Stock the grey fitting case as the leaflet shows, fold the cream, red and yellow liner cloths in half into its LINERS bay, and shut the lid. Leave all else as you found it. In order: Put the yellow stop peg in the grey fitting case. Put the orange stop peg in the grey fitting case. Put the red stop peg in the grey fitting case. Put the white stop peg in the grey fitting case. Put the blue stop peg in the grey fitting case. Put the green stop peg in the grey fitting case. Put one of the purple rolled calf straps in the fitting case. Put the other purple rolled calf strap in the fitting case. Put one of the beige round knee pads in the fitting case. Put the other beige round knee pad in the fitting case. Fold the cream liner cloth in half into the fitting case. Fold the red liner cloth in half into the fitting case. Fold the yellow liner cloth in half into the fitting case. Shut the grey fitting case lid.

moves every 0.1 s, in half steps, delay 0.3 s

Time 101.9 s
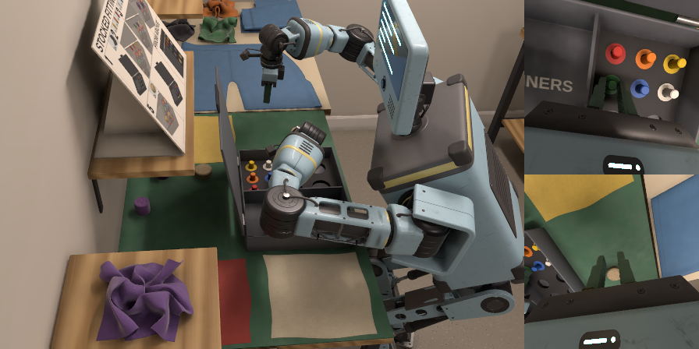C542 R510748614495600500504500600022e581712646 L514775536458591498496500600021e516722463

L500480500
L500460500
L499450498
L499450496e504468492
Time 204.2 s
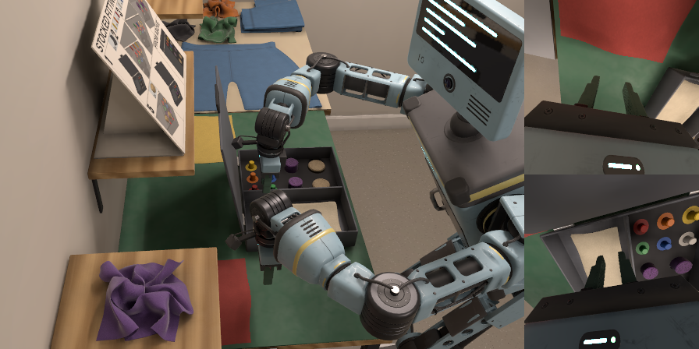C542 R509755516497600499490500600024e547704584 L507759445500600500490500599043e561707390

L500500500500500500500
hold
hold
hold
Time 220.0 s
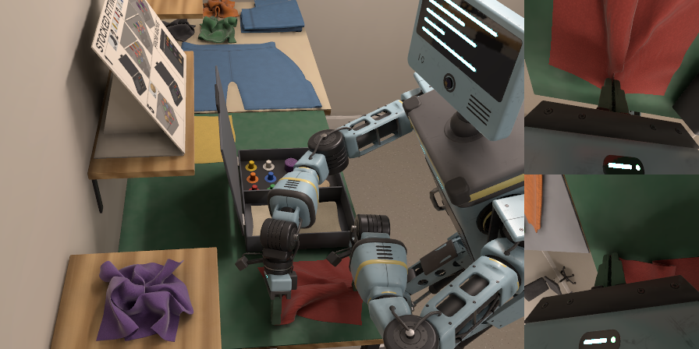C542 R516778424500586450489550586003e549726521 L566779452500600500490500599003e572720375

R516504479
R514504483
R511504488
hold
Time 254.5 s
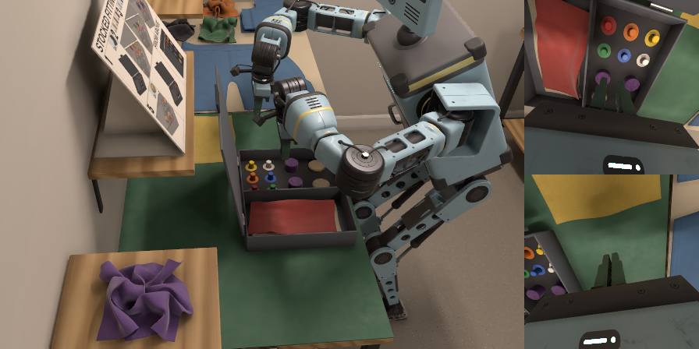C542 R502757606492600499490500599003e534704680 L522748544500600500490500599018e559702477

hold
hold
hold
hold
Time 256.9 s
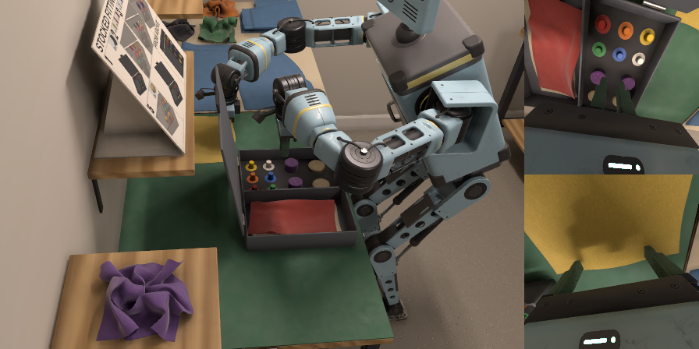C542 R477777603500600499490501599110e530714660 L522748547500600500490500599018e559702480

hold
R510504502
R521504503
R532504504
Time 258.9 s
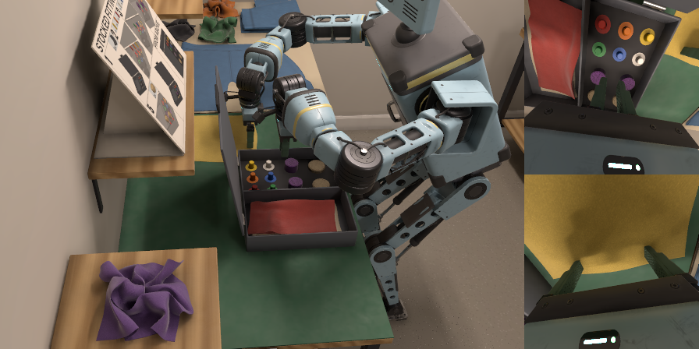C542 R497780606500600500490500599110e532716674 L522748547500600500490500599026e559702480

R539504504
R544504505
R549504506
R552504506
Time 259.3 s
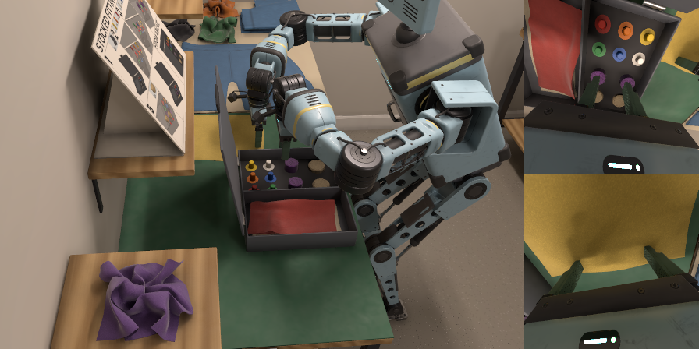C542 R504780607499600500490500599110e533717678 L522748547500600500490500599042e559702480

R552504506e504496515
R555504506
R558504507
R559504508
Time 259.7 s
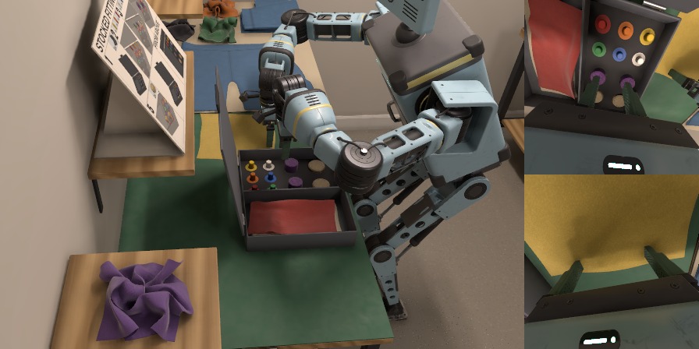C542 R513780608499600500490500599110e534717682 L522748547500600500490500599042e559702480

R559504508 L498500504
R558504507 L488500520
R556504505 L477502538500500503500
R552504506 L470504551
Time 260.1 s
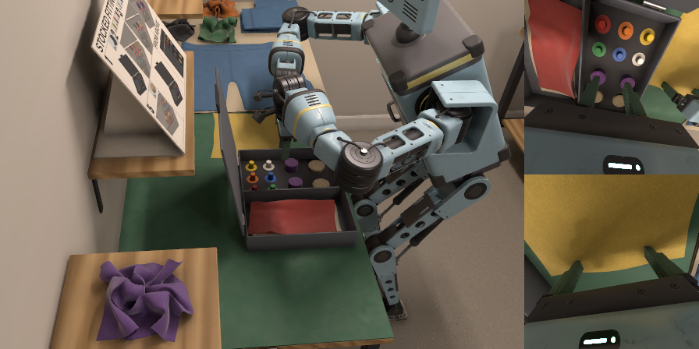C542 R525780609499600500490500599110e536717685 L522748547500600500490500599042e559702480

R550504507 L466504559
R546504506 L464506569500500503500
R544504505 L463508578
R539504506 L464510585500500503500e469496581
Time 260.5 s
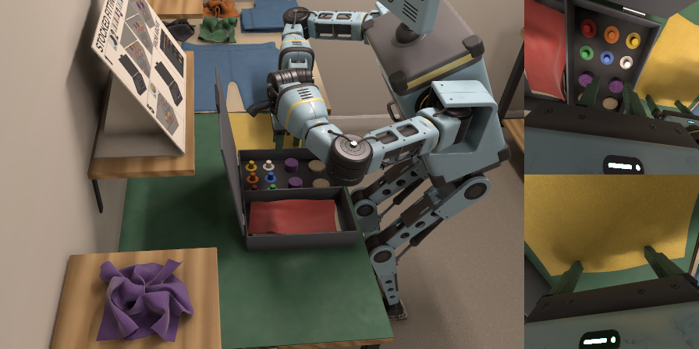C542 R535780610499600500490500599110e537718687 L516749556499600500490500599042e554703487

R536504506 L465512592e472496588
R535504505 L467514598500500503500e474502600
R531504506 L470518598e481506602
R521504503 L476520590e490508591
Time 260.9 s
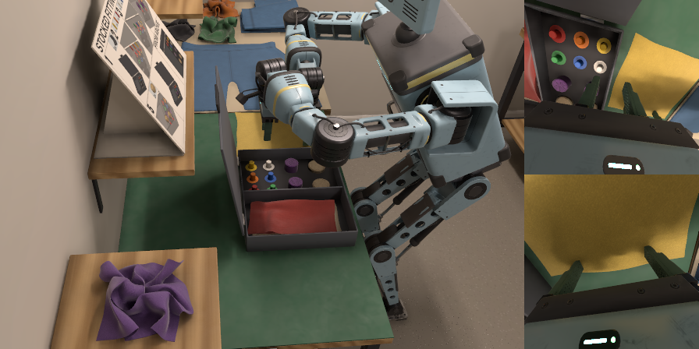C542 R543780611499600500490500599110e537719688 L508751573498600500489500599042e547703503

L483524579e495510582
L490534566
L494540555
L495542544
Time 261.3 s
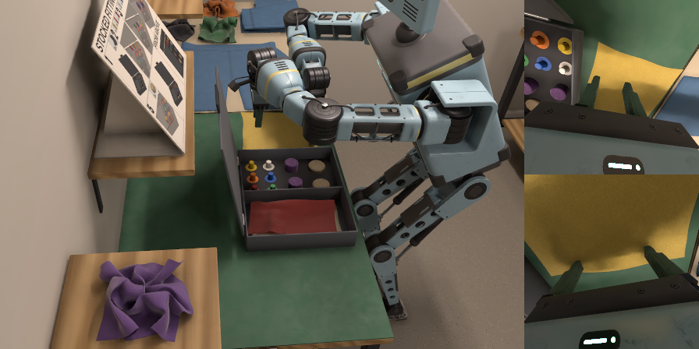C542 R548780611499600500490500600110e537719688 L502755594497600499489500599042e542704525

L497542534
L500526518
hold
hold
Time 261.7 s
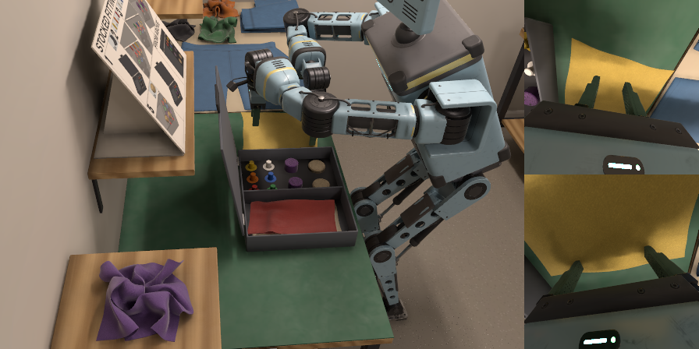C542 R548780611499600500490500600110e537719688 L500764605497600499489500599042e543708539

hold
L500500500
R504500502 L498504501500502500500
R504494502 L498508504
R500486500500502500500 L496512508500502500500
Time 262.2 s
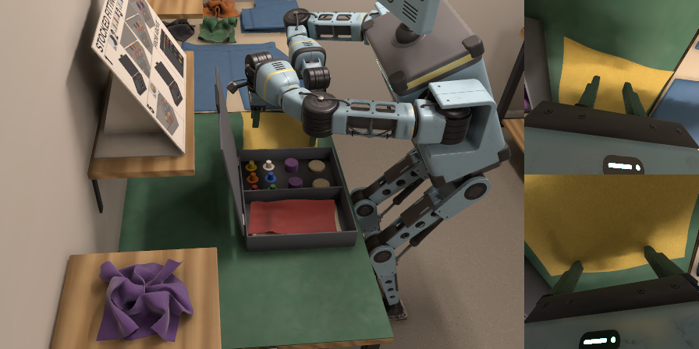C542 R548780611499600500490500600110e537719688 L500766606497600500489500599042e543710541

R497482500500504500500 L496514508
R498486501 L497512505500502500500
R498492501
hold
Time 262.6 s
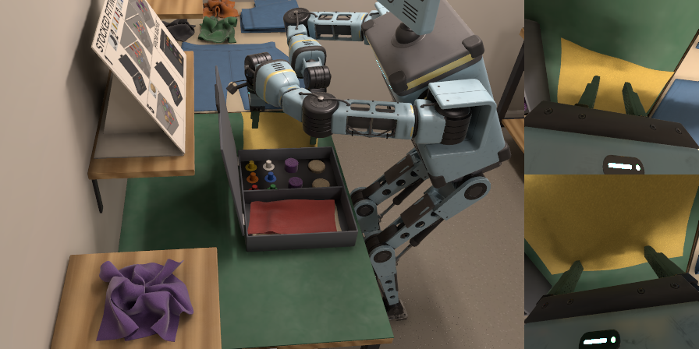C542 R548779612500600500491500600110e537719688 L500767607497600500491500600042e543711543

hold
hold
R500500500500500500495 L500504503
R500500500500502500500 L498510504500502500500
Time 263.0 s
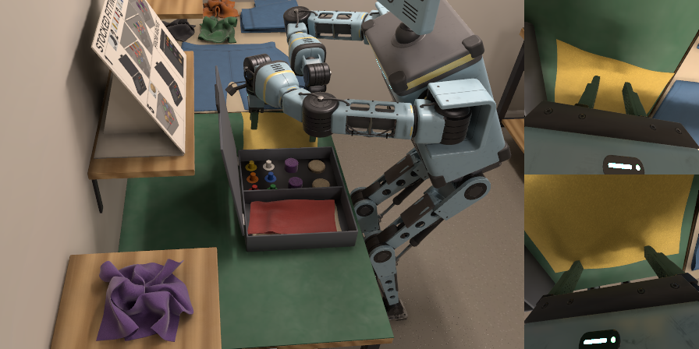C542 R548777612500600500492500600110e537718688 L499769608497600500492500600042e544711544

R498500501500504500495 L497516505500504500500
R497500500500504500495 L497518505500504500500
L498518507
R500502500500502500495 L498516507500502500500
R498502501500504500500 L497514505500504500500
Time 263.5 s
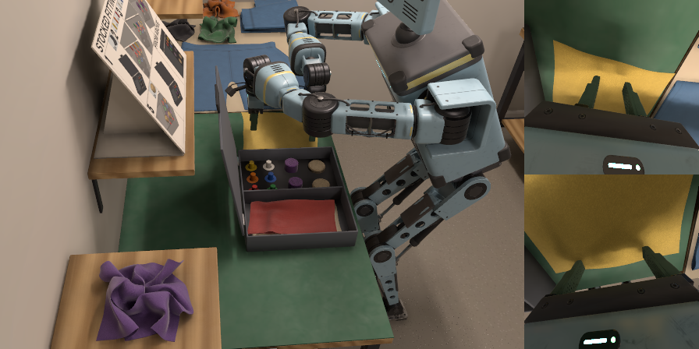C542 R548777612500600500493500600104e537718688 L499771609497600500493500600042e544712545

R498500501500504500495 L497512505
L498508504
R500500500500500500495
hold
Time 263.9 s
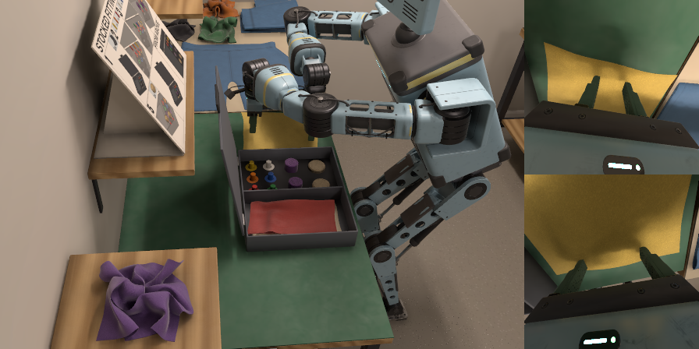C542 R547777612500600500495500600095e537718689 L498774610497600500495500600042e545714547

R500500500500500500495
hold
R500502500500500500495 L500502500
R500506500 L500508500
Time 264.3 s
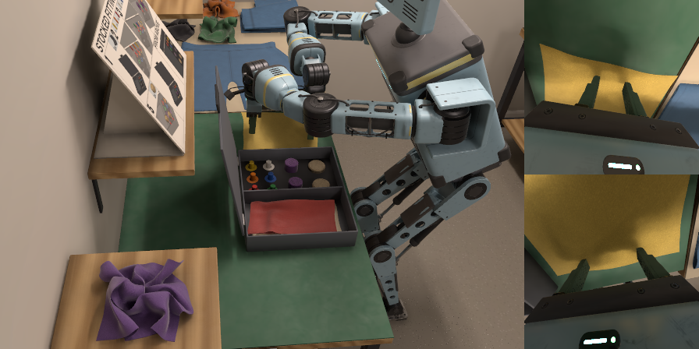C542 R547777612500600500496500600085e537718689 L498775610497600500496500600042e545715548

R500510500500500500495e500498500 L500514500
R500512500 L500518500
R500514500500500500495 L500518500
R500514500 L500518500
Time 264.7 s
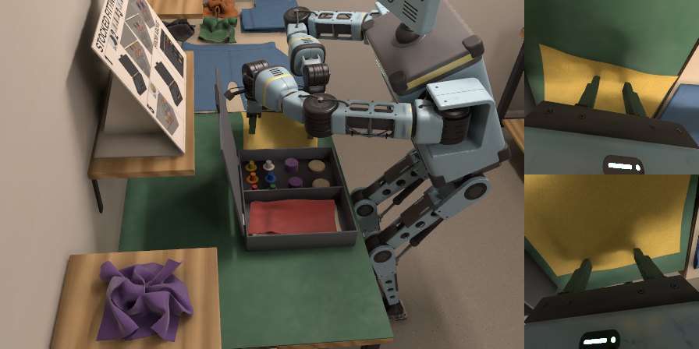C542 R547777612500600500496500600075e537718689 L498776610497600500496500600042e545715548

R500510500500500500495 L500512500
L500506500
R500504500500500500495
hold
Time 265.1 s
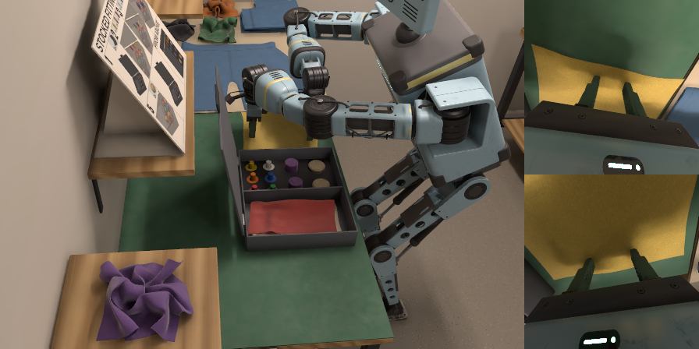C542 R547780612500600500496500600065e537719689 L498780610497600500496500600042e545717549

R500504500500500500495
L500504500500500500497
R500504500500500500497
L499504498500500500497
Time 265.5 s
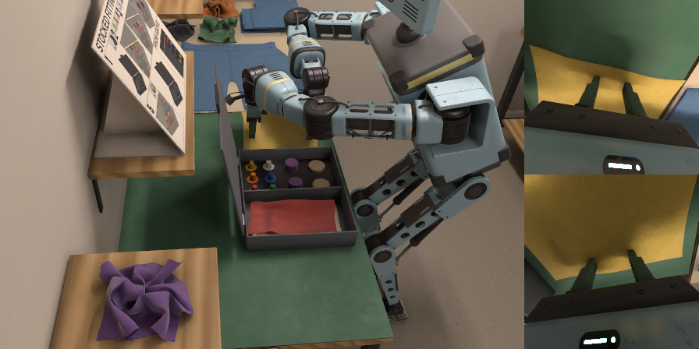C542 R547780612500600500496500600056e537719688 L498780610497600500496500600042e545718549

R500504500500500500497
L499504498500500500497
R501504502500500500497
L500504500500500500497
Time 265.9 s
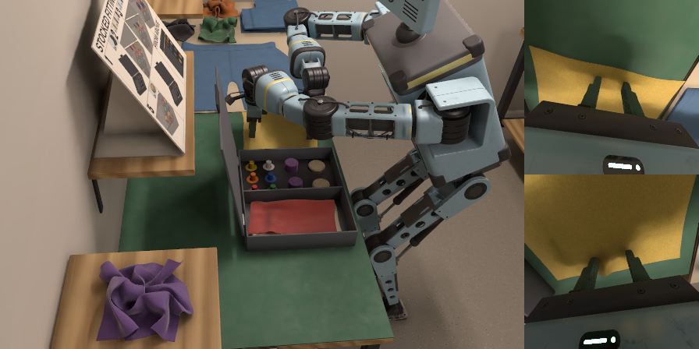C542 R547780612500600500496500600049e537719688 L498780610497600500496500600037e545718549

R500504500500500500497
L499504498500500500497
R500504500500500500497
L500504500500500500497
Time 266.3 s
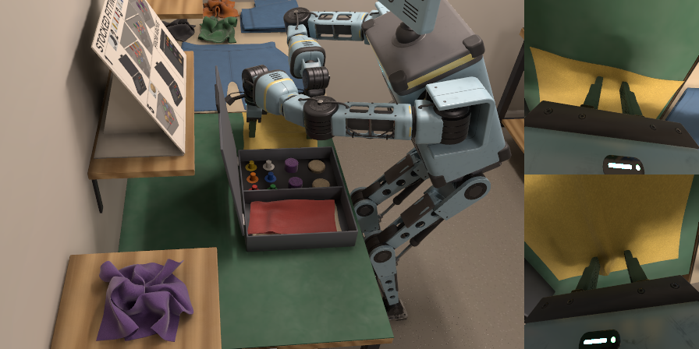C542 R547780612499600500496500600044e537719688 L498780610497600500496500600032e545718549

R500504500499500498497
L500504500500500500497
R501504502500500500497
L500504500500500500497
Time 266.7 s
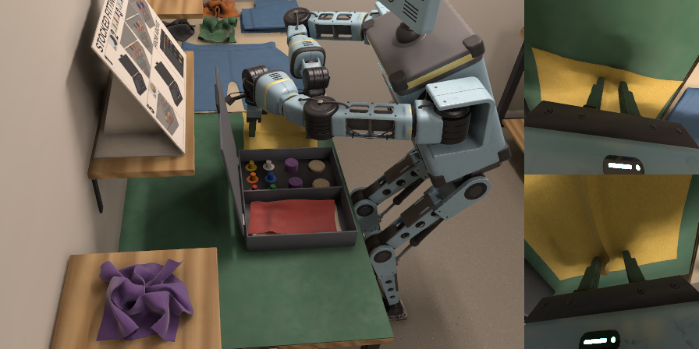C542 R547780612499600500496500600040e537719688 L498780610497600500496500600027e545718549

R500504500500500500497
L500504500500500500497
R500504500500500500497
L499504498500500500497
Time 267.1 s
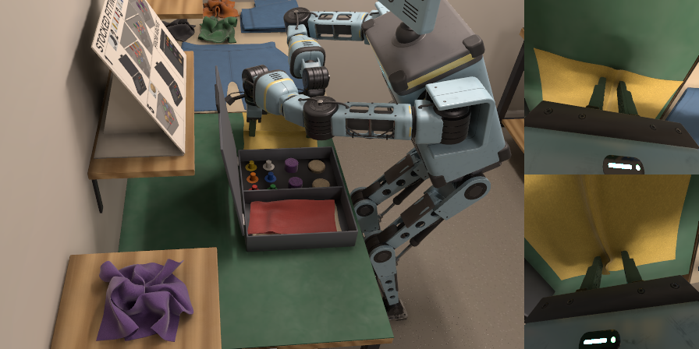C542 R547780612500600500496500600035e537719689 L498780610497600500496500600022e545718549

R500504500500500500497
L500504500500500500497
R500504500500500500497
L500504500500500500497
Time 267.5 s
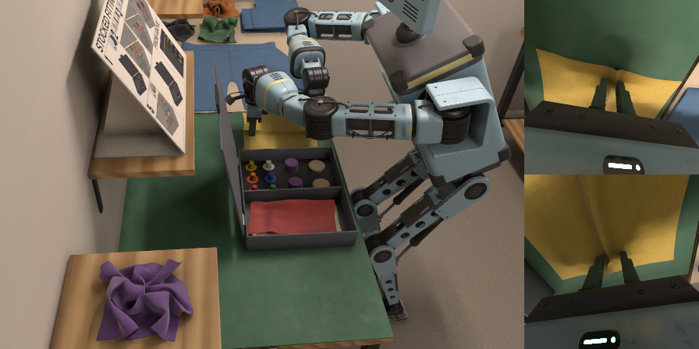C542 R547780612500600500496500600030e537719689 L498780610497600500496500600017e545718549

R500504500500500500497
L500504500500500500497
R500504500500500500497
L500504500500500500497
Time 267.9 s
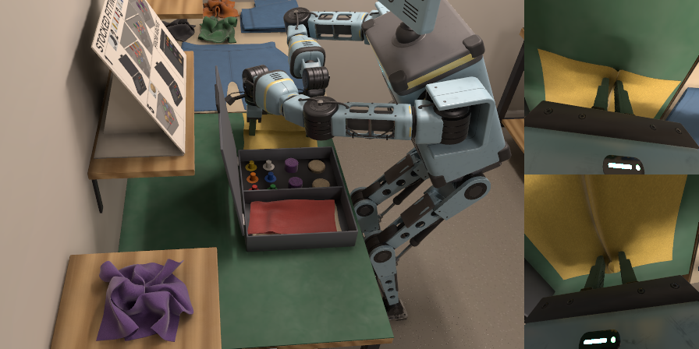C542 R547780612500600500496500600025e537719689 L498780610496600500496500600012e545718548

R500504500500500500497
hold
R500504500500500500497
hold
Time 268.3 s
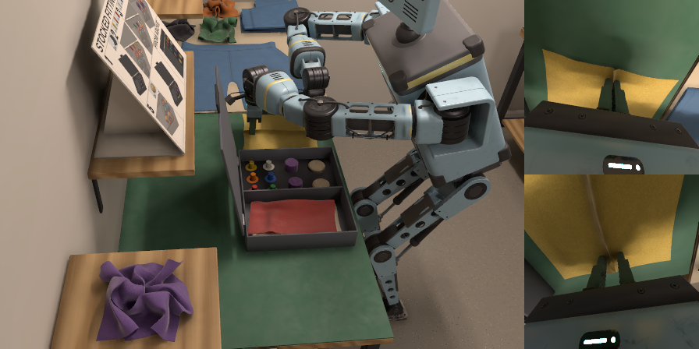C542 R547780612500600500496500600020e537719688 L498780610496600500496500600003e545718548

R501504502500500500497
hold
R501504502499500498497
hold
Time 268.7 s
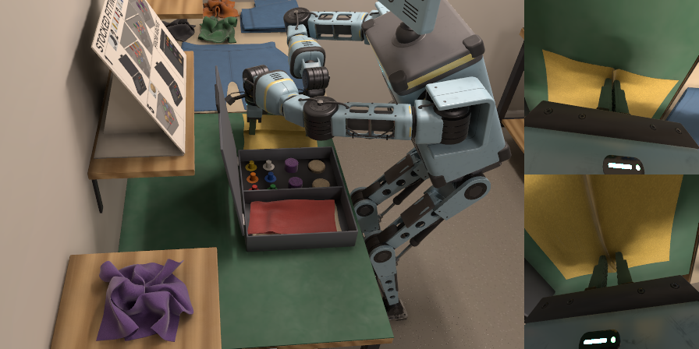C542 R547780612499600500496500600016e537719688 L498780610496600500496500600003e545718548

R500504500502498499500
hold
R500504500500500500500
hold
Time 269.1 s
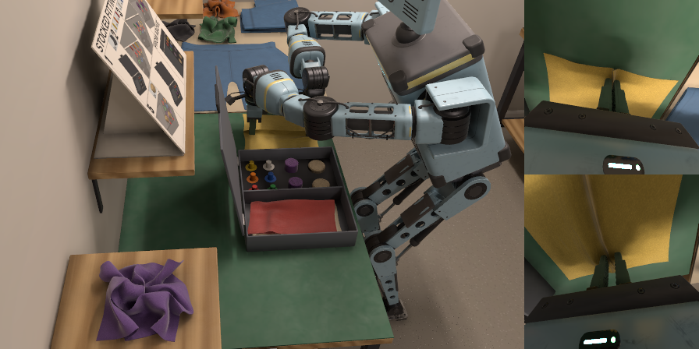C542 R547780612500600499497501600013e538719689 L498780610496600500496500600003e545718548

hold
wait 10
R501504502500500500496 L500504500500500500497
hold
hold
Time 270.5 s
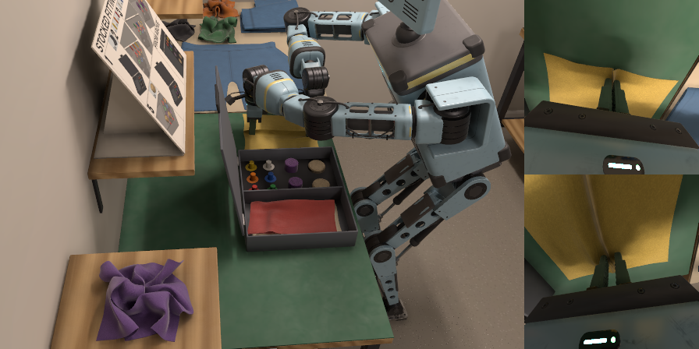C542 R547780612500600500496500600013e537719689 L498780610496600500496500600003e545718548

L499504498499500498504
R502504499500500500497
L500504500500500500500
R501504502502500499497
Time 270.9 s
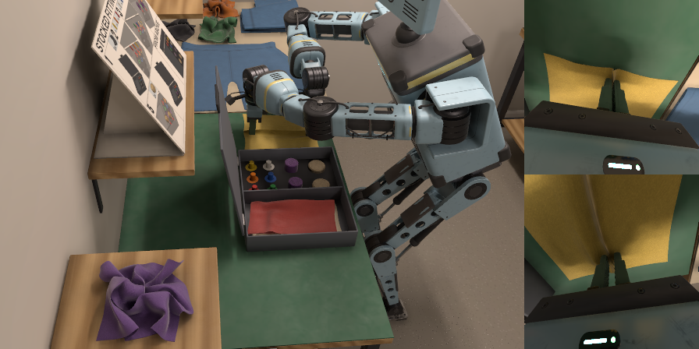C542 R547780612500600500496500600011e537719689 L498780610496600500496500600002e545718548

hold
hold
hold
hold
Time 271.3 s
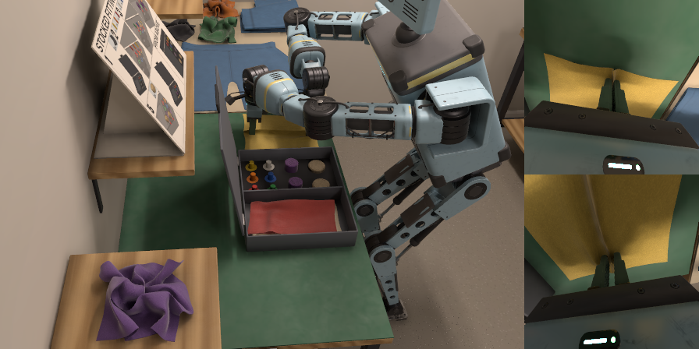C542 R547780612500600500496500600010e537719688 L498780610496600500496500600002e545718549

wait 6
R501504502500500500495
hold
hold
hold
hold
hold
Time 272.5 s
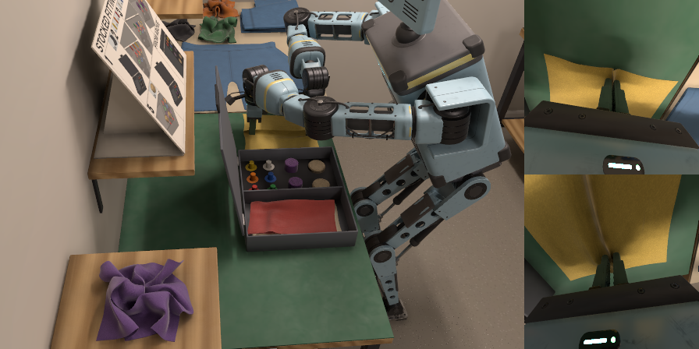C542 R547780612499600500496500600008e537719688 L498780610496600500496500600002e545718549

hold
R503494500 L499492498
R502482499 L499480498e496480495
R500472500499498498500 L499470498e495476497
R500468500 L500466500500498500500
R500466500 L500464500
R500466500 L500462497
R499460496500498500500 L501458494
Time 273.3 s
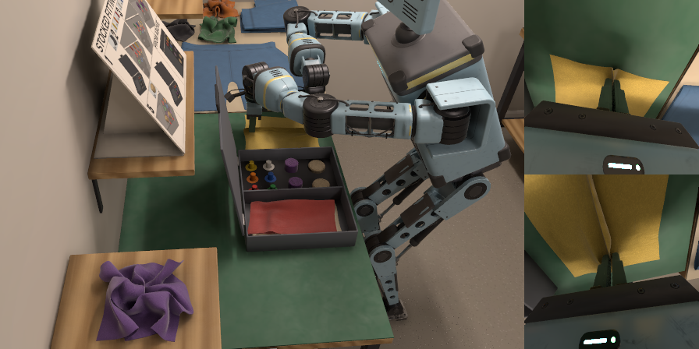C542 R547777612500600500496500600004e537717689 L498776610496600500496500600002e545715548

R501456494 L499454493500498500500
R499452493500498500500 L498450488
R498452488500498500500 L498448486500498500500
R498450486500496500500 L499448480500496500500
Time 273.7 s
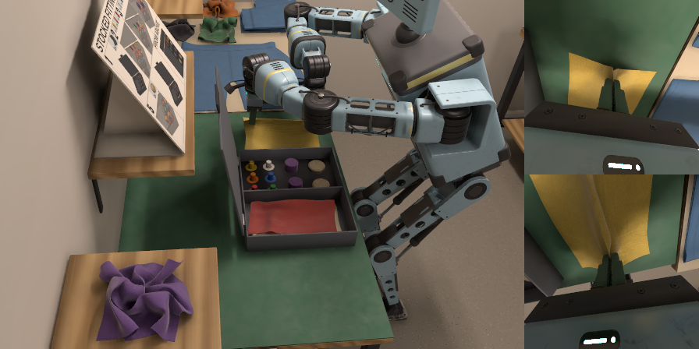C542 R547769612500600500495500600004e536713689 L498768610496600500495500600002e544711546

R499450483e492464481 L498448478
R499452483502498499500 L499450477500498500500
R500454482 L499452477500498500500e497468481
R500456482500498500500 L499456477
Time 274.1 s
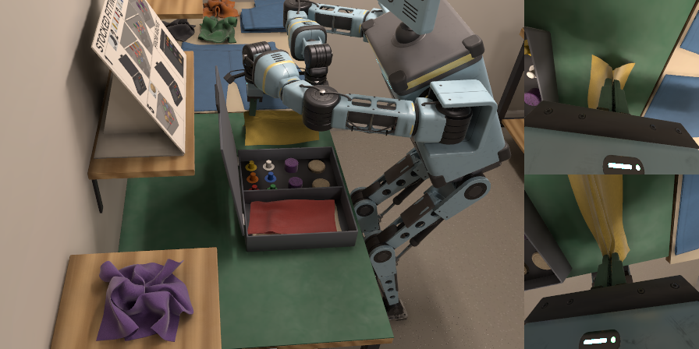C542 R547758609500600500493500600004e535707686 L498756606496600500493500600002e543705543

R499460480 L501458476500498500500
R502466480500498500500 L501462476
R502468480 L499466477
R502472480 L500472479499498498500
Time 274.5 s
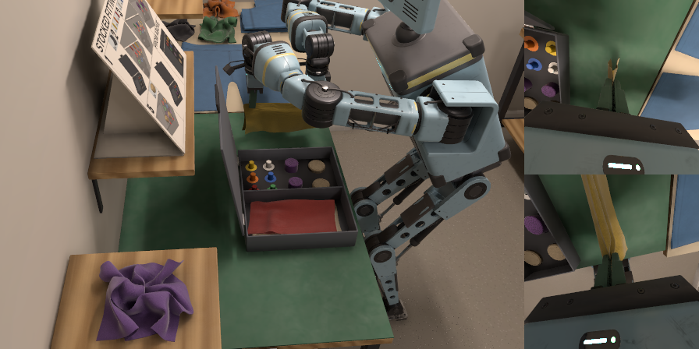C542 R547747605500600500491500600004e533700681 L498746601496600500492500600002e543699538

R500474482 L500474479
R500476482 L500476479
R502480483500498500500 L500478482
R501488489 L499488490
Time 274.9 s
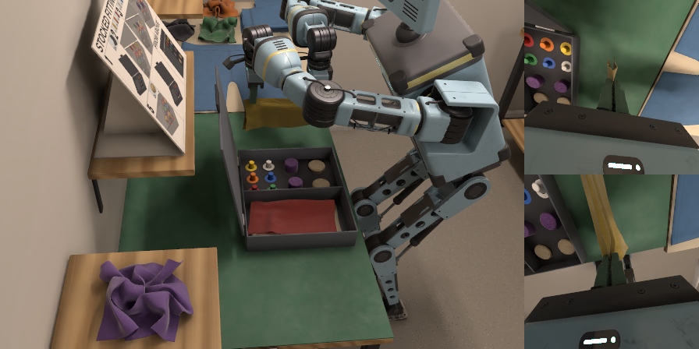C542 R547740601500600500491500600004e532696676 L498738596497600500490500600002e543695534

L500496497
hold
hold
hold
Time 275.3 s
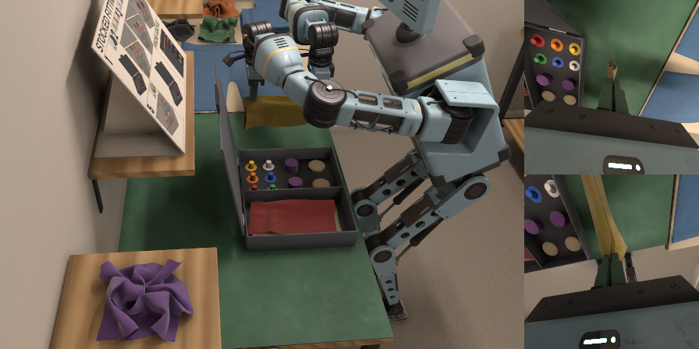C542 R547736597500600500490500599004e532693673 L498734593497600500490500600002e543693531

hold
hold
hold
hold
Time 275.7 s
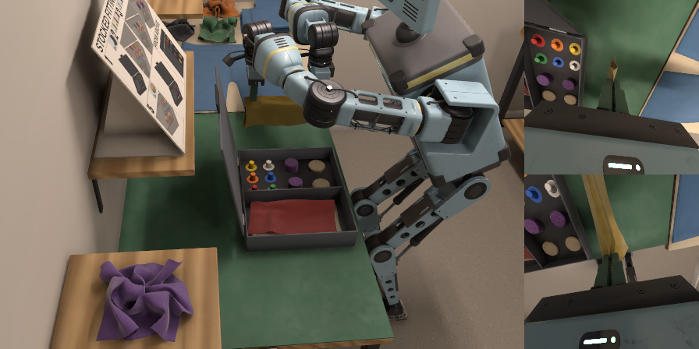C542 R547736598500600500490500599004e532693673 L498734593497600500490500600002e543693531

hold
hold
hold
hold
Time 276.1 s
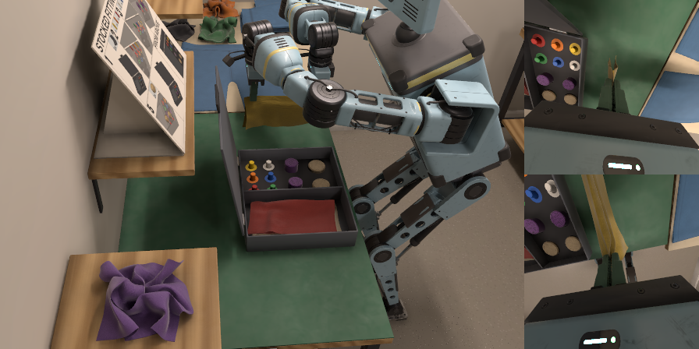C542 R547736598500600500490500599004e532693673 L498734593497600500490500600002e543693531

B500502500
B500506500
B500512500
B500517500
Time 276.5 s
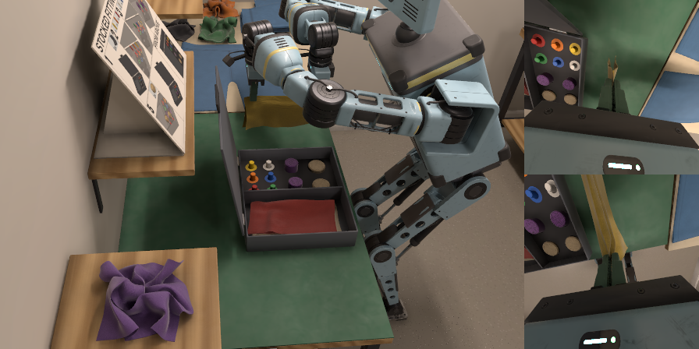C542 R547736598500600500490500599004e532693673 L498734593497600500490500600002e543693531

B500522500
B500526500
B500529500
B500532501
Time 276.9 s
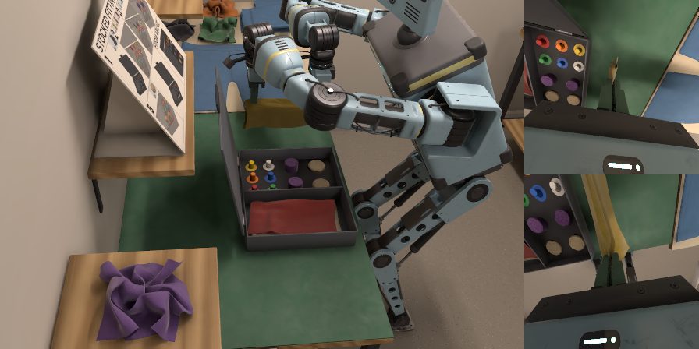C542 R548736593500600500490500599004e532693668 L499734588497600499490500600002e543693526

B500534501
B500536500
B500536500
B500535500
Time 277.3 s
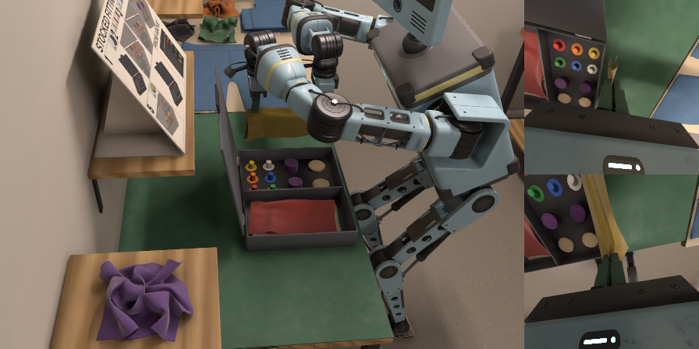C542 R549736581500600500490500599004e533693655 L500734576497600499490500600002e545693514

B500533500
B500531500
B500529500
B500525500
